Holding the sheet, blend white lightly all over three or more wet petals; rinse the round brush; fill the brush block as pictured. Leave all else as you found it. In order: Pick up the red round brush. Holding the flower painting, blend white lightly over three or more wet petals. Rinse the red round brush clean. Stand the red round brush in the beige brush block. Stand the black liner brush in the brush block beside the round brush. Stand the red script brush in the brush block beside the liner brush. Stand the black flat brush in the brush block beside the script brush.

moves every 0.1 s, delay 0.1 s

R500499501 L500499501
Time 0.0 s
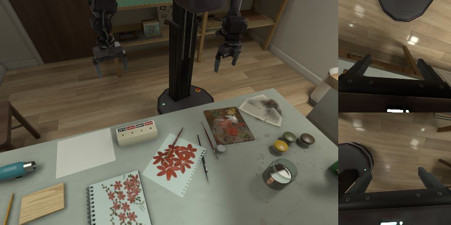C547 R441626427500600500414500449110e440505484 L576637456500600500586500551110e597616538

R500496502 L500497501
R501490502e500492499 L500490501e500491499
R501481501e500484498 L501481502e500482499
R500475501e500479499 L501476502e499478498
R500475502e500479500 L500476502e499479497
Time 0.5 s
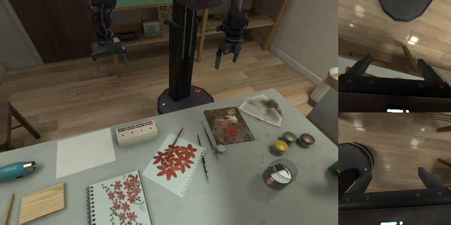C547 R441620427500600500414500449110e441501484 L577631456500600500586500551110e597612537

R501478501e500481499 L500478501e500479498
R501480501e499482498 L500480501e500480499
R500484501e499484496 L500485501e500480501
R500492501e499491495 L500493501e500487501
hold
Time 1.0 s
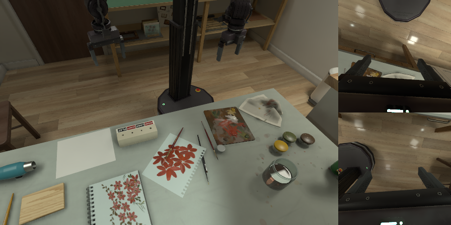C547 R441609427500600500414500449110e441490484 L576621456500600500586500551110e597601537

hold
hold
hold
hold
B501497499
B504492497
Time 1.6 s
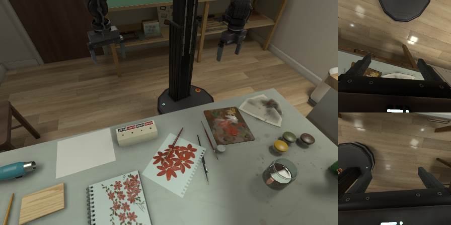C547 R441609427500600500414500449110e440489484 L576621456500600500586500551110e597600537

B507486495
B510480494
B513473492
B515468490
B517464488
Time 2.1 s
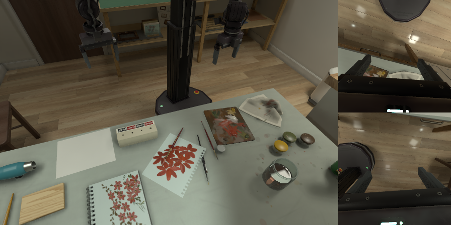C547 R433609421500600500413500451110e434489477 L569621447500600500587500549110e591599528

B519459487
L501499502 B521455485
B523452484
B524450484
B525447483
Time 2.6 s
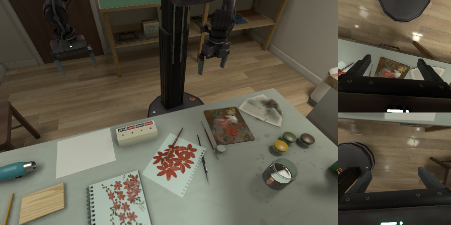C547 R411609406500600500410500455110e416489462 L549621424500600500590500545110e576600504

B526445482
B526444482
B526445482
B526445482
B525446483
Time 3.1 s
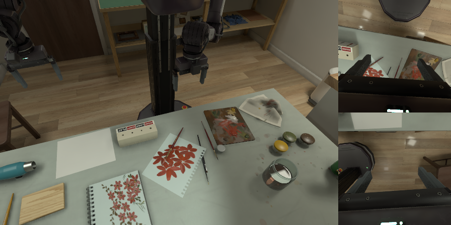C547 R383610387500600500408500462110e391489444 L521621396500600500592500538110e554600474

B524448484
B523451484
B522455485
B520458486
B518462488
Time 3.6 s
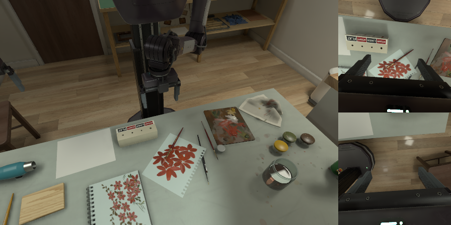C547 R355610372500600500405500468110e367489428 L494621372500600500595500532110e531600448

B516467489
B513473491
B510478493
B508484495
B505490497
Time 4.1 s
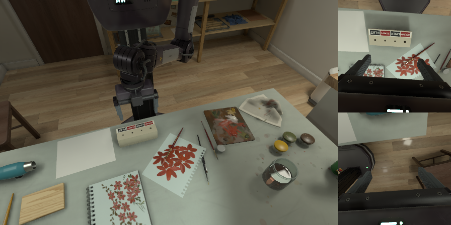C547 R338610364500600500404500471110e352489419 L477621358500600500596500529110e517600433

hold
hold
hold
hold
hold
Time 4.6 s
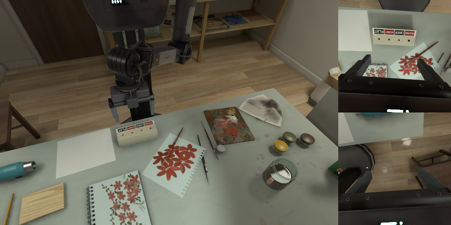C547 R336609363500600500404500472110e350489418 L475621357500600500596500528110e515600431

hold
hold
hold
hold
hold
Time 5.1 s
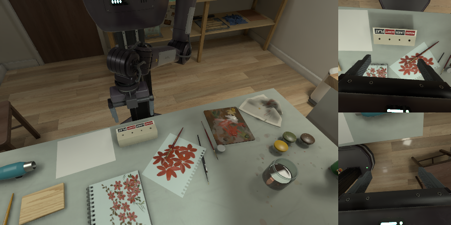C547 R335610362500600500404500472110e350489418 L474621357500600500596500528110e515600431

R512502497500495499493 L504502500496500499500
R523506492500490497483 L508506499492501498500
R533508489500486496500 L511508499490502498500
R538509488500484495473 L512508499489502498500
R540510488500483494500 L513508498488502497500
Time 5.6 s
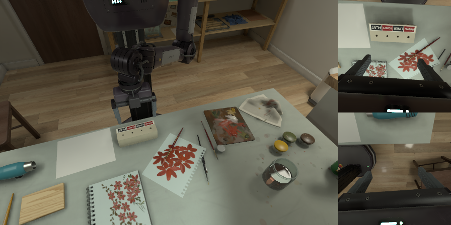C547 R344612359504600501409504459102e348491415 L477623356502599490596500527110e521601434

R539510487499482494486 L514508498487501496500
R538509487499482495500 L513509498488502497500
R539509487500483494490 L513509498488503498495
R539509488500483494500 L513508499490503498500
R538509488499483494490 L512509500492504498490
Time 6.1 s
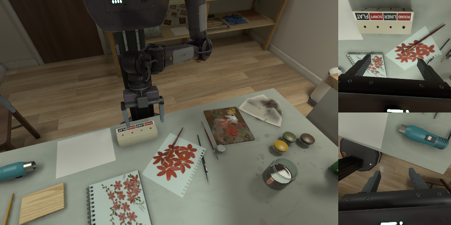C547 R366618351514599504428513431063e345500406 L484628354507594467597501523110e539600438

R537509488498483494500 L511508500493506498500
R537509488498483494491 L511508500495507498492
R537509488499483494500 L511509500497507499500
R536509488499483494492 L510509501499508499490
R535509488498483494500 L509508502501509499500
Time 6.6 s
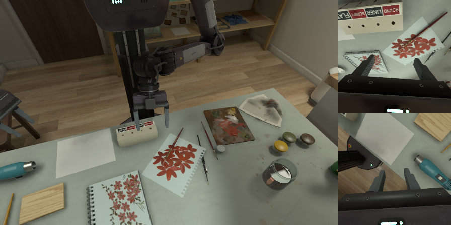C547 R387623344524597508457518412044e343517396 L490633354506590456599499512092e551596441

R536508489498483494495 L509508502502510499489
R536508489498483494500 L509509502504511499500
R535508489498483494500 L509509503505511499487
R535508489498484494500 L508509503506511499500
R535508489497484493500e519526478 L509509503506512499488
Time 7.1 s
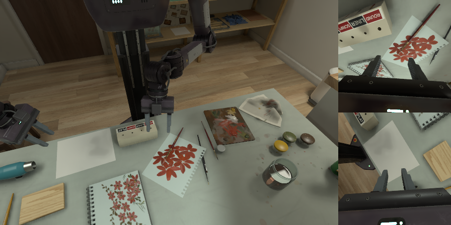C547 R406629337532594515491518402031e347542387 L495638354499592460600497492058e542599452

R534509490497483493500e520516475 L509508503506512499500
R533508490497483494500e521513474 L509508503506512499488
R534508490498484494500e523511474 L509509503506512499500
R533507490498484493500e525507473 L510509503506511499493
R532507490497483493500e525503474 L511509503505509500500
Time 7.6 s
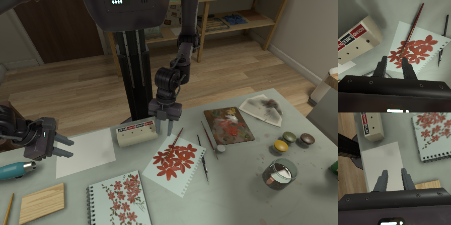C547 R425634330538590522524513404031e359552373 L499644355493596473595498468034e525602456

R532508490497483493500e527501474 L513510503504507500497
R532507490497484493500e529499474 L515510503503505499500
R531506491497485494500e531497475 L515510502502504499500
R525505493498487495500e528497480 L514509501
R519504495498490496500e523499485 L512507501
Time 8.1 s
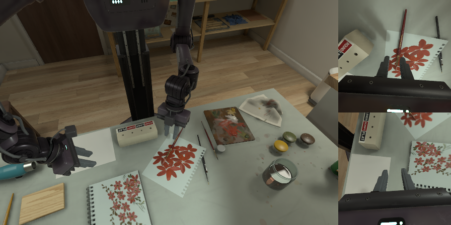C547 R443638324541586531555504416031e374552359 L507650356491598481590500456024e517602455

R509502498499495498500 L507503502
L502500502
R500499501
R500499501499500500500
R501499501
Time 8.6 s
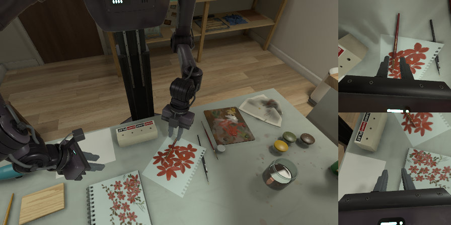C547 R447640322541585533562500422031e380552356 L510651356491598481590500456024e518602455

hold
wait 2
R501499502
R501498503 L501499502
hold
hold
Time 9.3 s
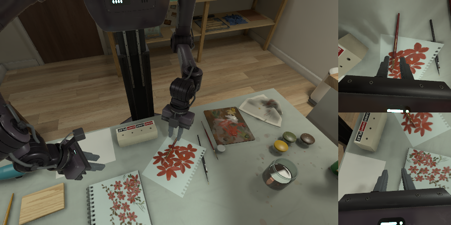C547 R448640323541585533563500422031e379552356 L510651356491598481590500456024e518602455

hold
R520507502 L500507500502500499500
R538515503 L500515500504500499500
R545519504 L501518500504500499500
R545518504 L501517500503500498500
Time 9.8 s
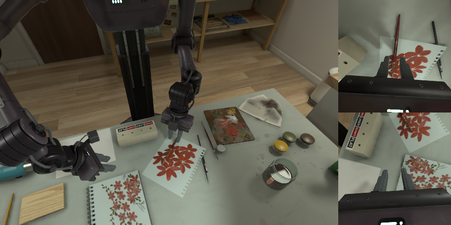C547 R458644323541585533563500422031e385555354 L510656356492599485590501456024e519602453

R544517504 L500514501
R542517504 L500511501
R540517503 L499508502500501500500
R537518503 L500504501500501500476
R531519503
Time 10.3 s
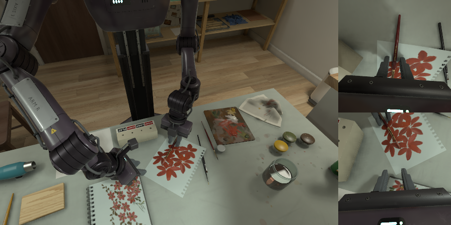C547 R482654325541585533563500422031e406561351 L510663356494599487589500455024e524602451

R523520503500500500500
R513515501
R503509501
R499504501 L499500501
R498504502499500500497 L499500501
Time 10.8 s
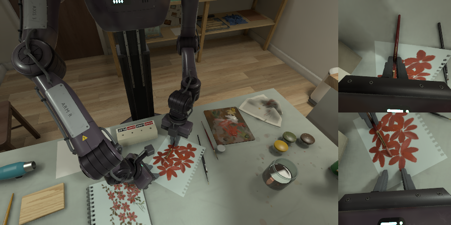C547 R491662325542584534563500422031e423564353 L510663356494599487589500455008e524602451

hold
R498504502500501501500
R498504502500501501509
hold
hold
hold
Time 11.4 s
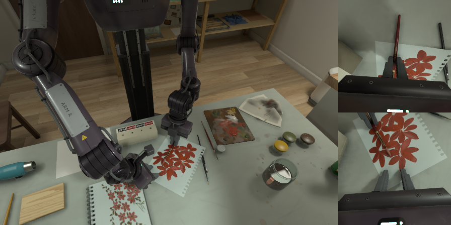C547 R491662325542584533562500422030e423564353 L510663356494599487589500455007e524602451

hold
L500500500
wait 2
L501491500500501500509
L503482500500503499500
L506479502500506498500
L511479503500510497500
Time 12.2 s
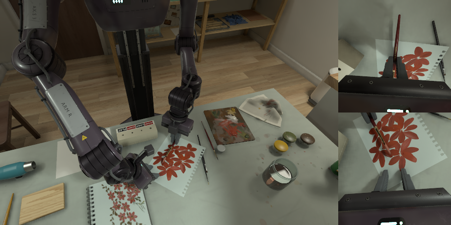C547 R491662325542584533562500422030e423564353 L511658356494599487588499452008e522602451

L516483504500514496500
L521487505499516495500
L523489505499518495509
L523490505500518495500
L522490504500518495500
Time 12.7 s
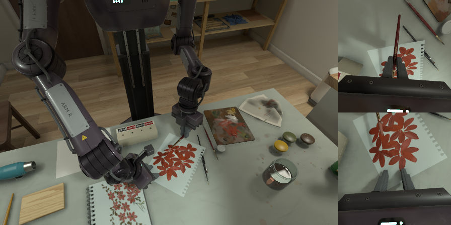C547 R491662325542584533562500422030e423564353 L521650358499599487570492429008e519602451

L523490504499518494500
L523490505499518494500
L522491505499518495500
L521492504499518495500
L521492504499518495500
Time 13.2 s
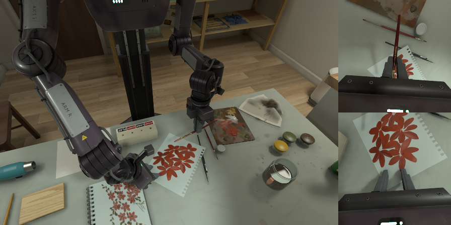C547 R491662325542584533562500422030e423564353 L534645360504599485540485410008e516602450

L521493504500518495500
L520493504500518494500
L519494504499518494500
L519496504499518495500
L519497504499518495500
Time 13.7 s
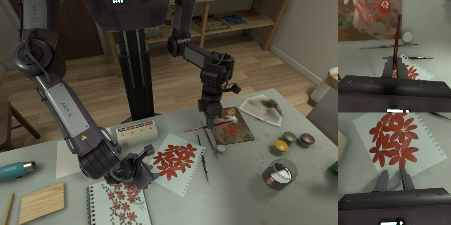C547 R491662325542584533562500422030e423564353 L545641363508598481504481402008e515602449

L518497503499518495500e506501502
L518497503499518495500e507501504
L517497504499518495500e507501504
L517497504499518494500e507501503
L517498503499518494500e507500501
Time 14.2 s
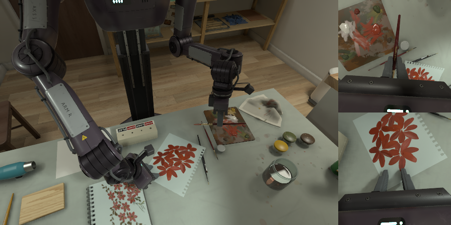C547 R491662325542584533562500422029e423564353 L555640364511597476468481407008e517602450

L517498503499518495500e504500499
L517498503499518495500e502500498
L516498504499518495500e500500498
L517497504499518494500e499499497
L517497503499518494500e497498495
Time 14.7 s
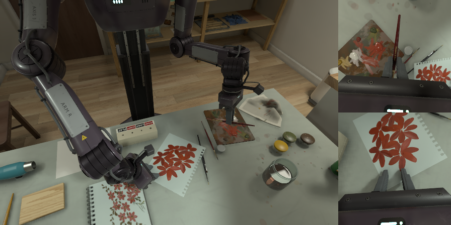C547 R491662325542585533562500422030e423565353 L565639366511595471436484425008e518602450

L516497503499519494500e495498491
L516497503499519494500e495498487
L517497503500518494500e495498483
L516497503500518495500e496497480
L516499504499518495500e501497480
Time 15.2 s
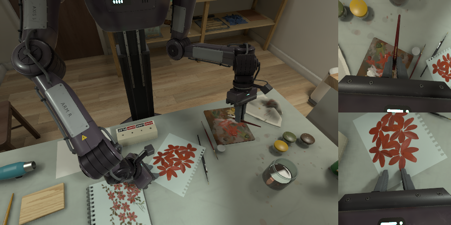C547 R491662325542585533562500422030e423565353 L574638367509594466413491452008e514602444

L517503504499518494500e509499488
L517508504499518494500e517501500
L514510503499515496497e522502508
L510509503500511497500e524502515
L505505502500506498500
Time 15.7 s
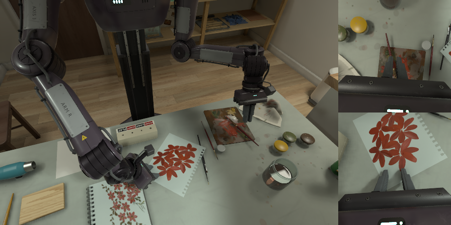C547 R491662325542585533562500422030e423565353 L583641369506592462402499482007e520602440

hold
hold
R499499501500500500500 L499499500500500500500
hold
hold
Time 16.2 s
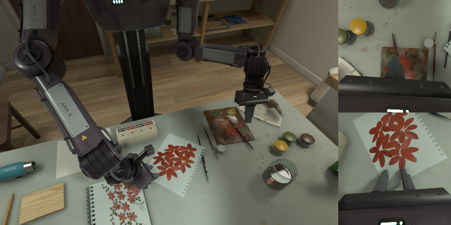C547 R491662325542585533562500422030e423564353 L584642369506592462401501486000e523602443

hold
hold
L499502501504498501516
L499507500509496502500e501498483
L498510499512494503500e499496480
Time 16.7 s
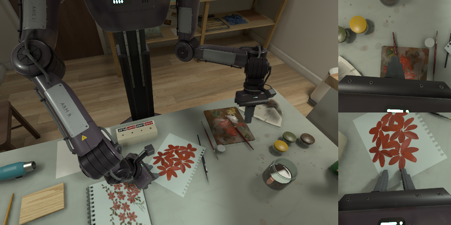C547 R491662325542585533562500422030e422564353 L584643369506594466401500483000e523602441

L497511500515493504500
L497511500516493504500
L498510500515493504500
L498510501515493504500
L498510500515494504500
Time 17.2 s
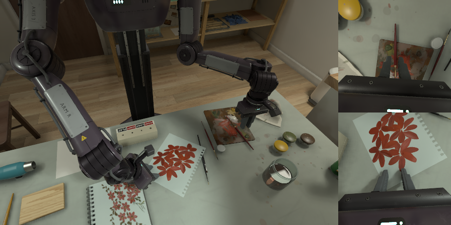C547 R491662325542585533562500422030e422564353 L583650368500600494404498471016e526600431

L498508500513495503500
L499505501509496502500
L498502501505497501500
hold
hold
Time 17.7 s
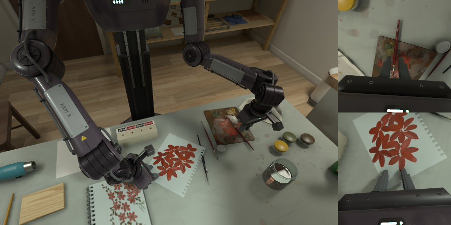C547 R491662325542585533562500422030e422564353 L582653368495599512407500463016e532598426

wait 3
L499499501
hold
hold
R499500501 L499509501
R499501501 L499519501
R499502502 L499519501
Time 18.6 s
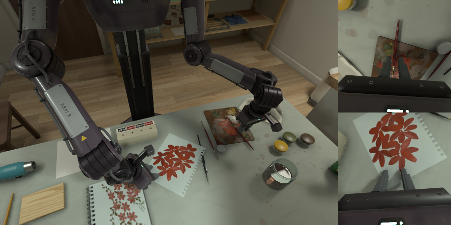C547 R491662325542584533562500422030e422564353 L582656368496599512407500463016e533598427

R499503502 L500513500499500500500
L499508500
L499504501
hold
L500501500500500500484
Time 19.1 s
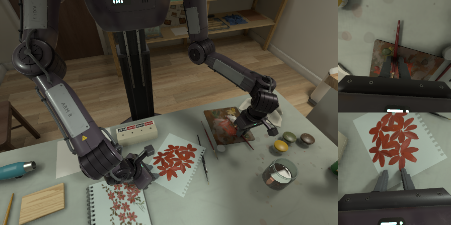C547 R491662325542584533562500422030e423564353 L582662368496599511407500463016e537598430

hold
hold
hold
hold
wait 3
L498498501
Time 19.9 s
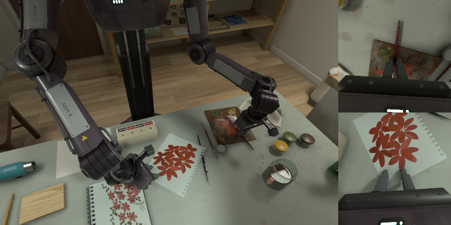C547 R491662325542584533562500422030e423564353 L582662368495599511407500463007e538598430

L498495500
L499495497
L499498494
L499501495
L500502497500500500510
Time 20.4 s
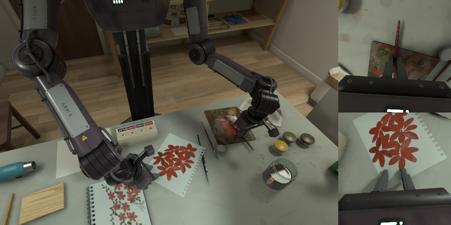C547 R491662325542584533562500422030e423564353 L581661366496599511407500463007e537598429

L500501499500500500506
hold
hold
hold
hold
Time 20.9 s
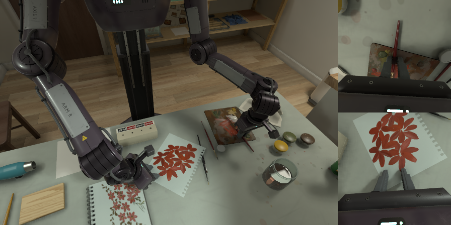C547 R491662325542584533562500422030e423564353 L582662366495599511407500463013e539598429

hold
L499501500
L499501500500500500487
hold
hold
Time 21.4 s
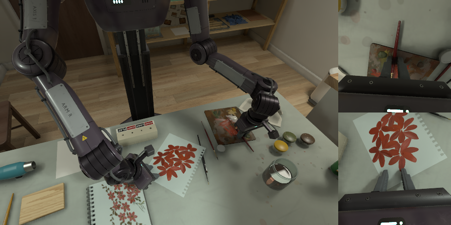C547 R491662325542584533562500422030e423564353 L582662366496599511407500463013e539598429

hold
hold
hold
L499495501500500500497
L499489501
L500484500498501500500
